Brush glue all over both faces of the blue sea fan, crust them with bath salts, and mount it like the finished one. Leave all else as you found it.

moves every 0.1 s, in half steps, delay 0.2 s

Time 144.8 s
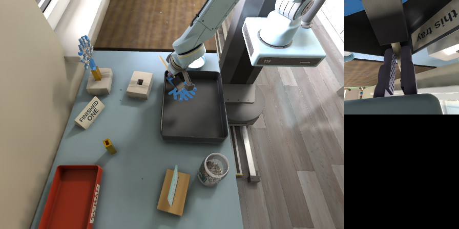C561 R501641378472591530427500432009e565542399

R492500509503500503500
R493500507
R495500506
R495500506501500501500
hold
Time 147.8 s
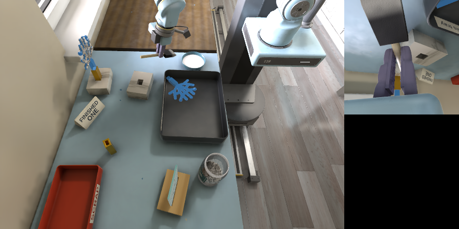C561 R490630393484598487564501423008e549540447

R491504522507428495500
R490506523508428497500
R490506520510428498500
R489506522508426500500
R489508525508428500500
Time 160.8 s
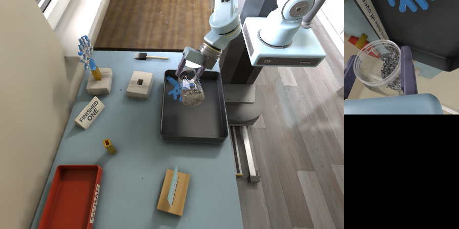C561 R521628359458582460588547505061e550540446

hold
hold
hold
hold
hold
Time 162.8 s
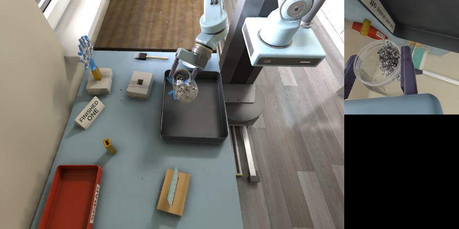C561 R516628354461568438590543492061e540554458

R503498481497500500500
R516498485
R525498490
R529498494497500500500
R534498498
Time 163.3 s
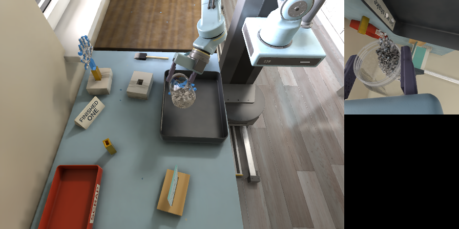C561 R515628349461568437590543491061e539555453

R531500501
R530498505
R528498511497500500500
R528498517
R525500520
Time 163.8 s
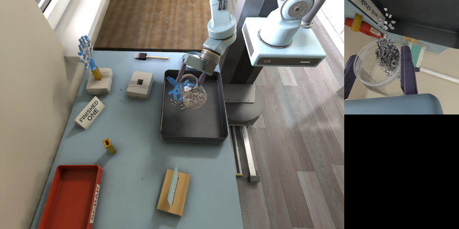C561 R523628349461567437590543491061e539555453

R523498523
R518500524497500500500
R514500526
R509500529
R505498531499500499500
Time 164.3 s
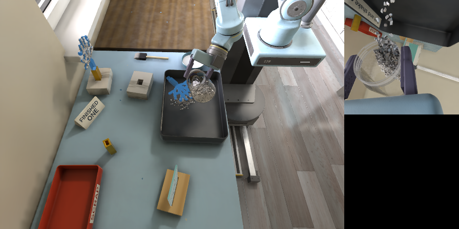C561 R529628355461566436590543490061e539555459

R499498531
R496498531
R493498532497500500500
R489500530
R485500526
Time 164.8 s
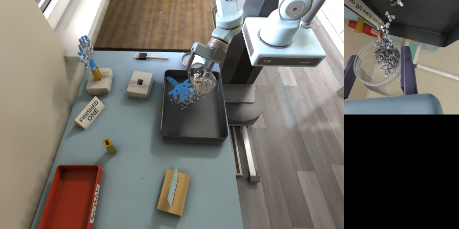C561 R530628364462566435590542490061e541555469

R482498524
R479498521497500500500
R478500513
R476500500
R477498487
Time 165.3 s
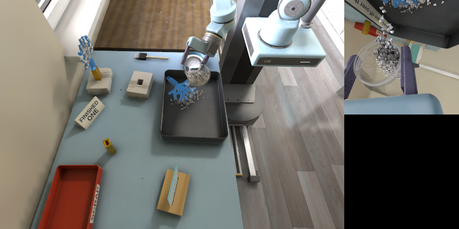C561 R525628370462565434590542489061e543556476

R478498480497500500500
R476500479
R476500479
R476498479499500501500
R475498480
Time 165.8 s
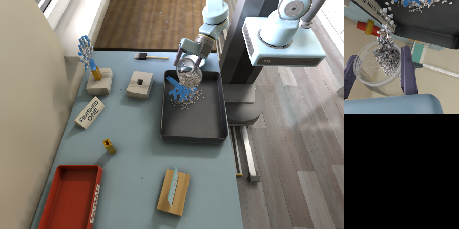C561 R519628366462564434590542489061e541557472

R476500479497500500500
R476500479
R476498479
R477498477497500500500
R480498480
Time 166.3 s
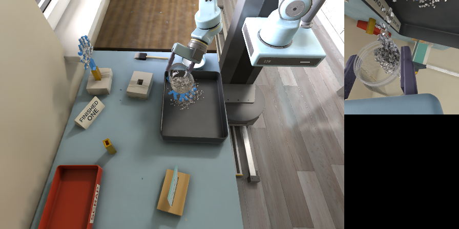C561 R513628361462564433590542488061e539558467

R485500481
R499498486
R512498489497500500500
R523498499
R526498507
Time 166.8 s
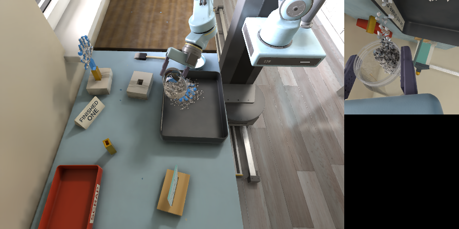C561 R509628355462563432590541488061e538560463

R528498514
R525500517497500500500
R525500520
R524500521
R524498521
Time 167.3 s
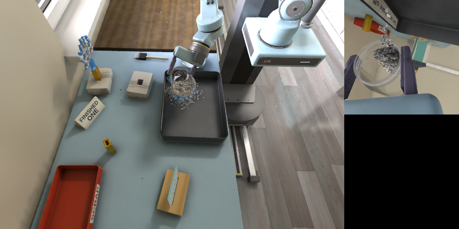C561 R515628357462562431590541487061e538561466

R524498521
R525498520497500500500
R524500516
R520500502
R516500488e497498489
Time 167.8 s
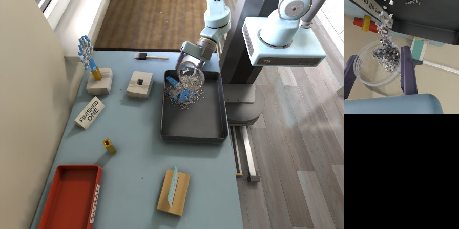C561 R523627364462561431590541487061e539562474

R511500478499500499500e494498476
R504500474
R494500473497500500500
R486500477
R480498477
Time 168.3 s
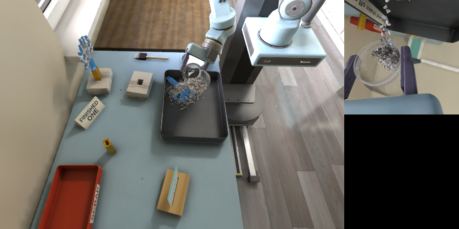C561 R525628359462561430591540486061e537562468

R479498479
R479500481501500501500
R482500484506500502500
R488500487516500503500
R494498492526500504500
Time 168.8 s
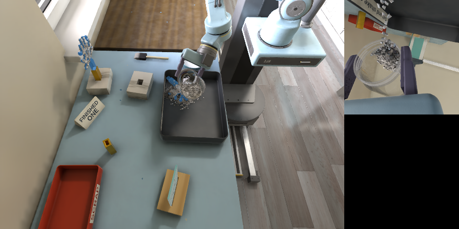C561 R521628354462561430590540486061e536563464

R498498496531500504500
R500498500531500504500
R500496500526500504500
R500496500517500502500
hold
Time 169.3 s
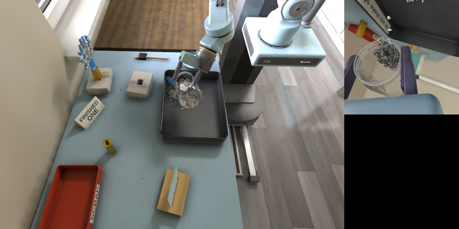C561 R519628352460574446589545496061e545546448

R500500500
hold
hold
hold
hold
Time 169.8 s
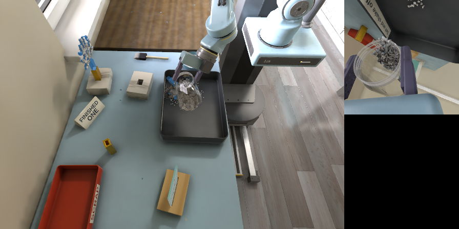C561 R519627352460578452589546500061e548542444

R501498499
hold
hold
hold
R496498496
